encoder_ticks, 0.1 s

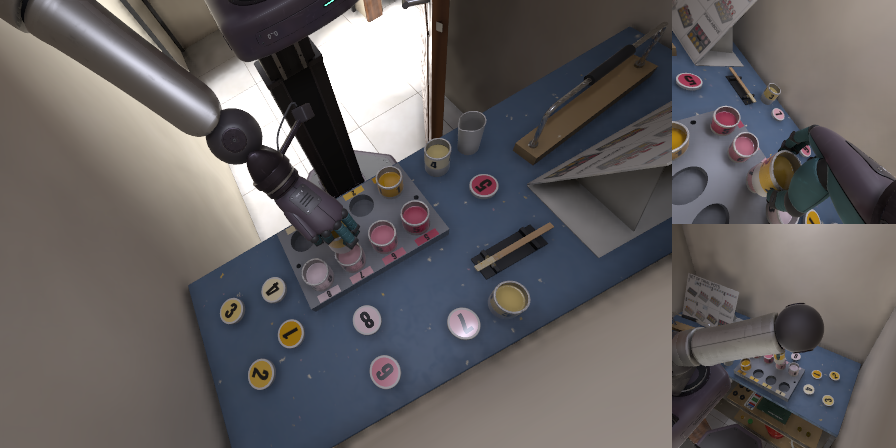R joints 69 65 45 119 31 -9 -105, 456 -103 164, 0 -1 -100, 92 40 0, 48, tips 15 13 124, 24 76 126, 6 77 125, -10 42 56, -22 42 51. Torso joints 876. Base. Camera 733 -88 697, -47 -2 -88, 43 87 -25
2830,2788,2561,3397,2400,1943,849,48,15,13,124,24,76,126,6,77,125,-10,42,56,-22,42,51,876,0,0,2048

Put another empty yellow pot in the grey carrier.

2868,2804,2578,3496,2320,1906,844,33,18,43,118,22,59,122,6,62,121,-10,43,56,-22,42,51,876,0,0,2048
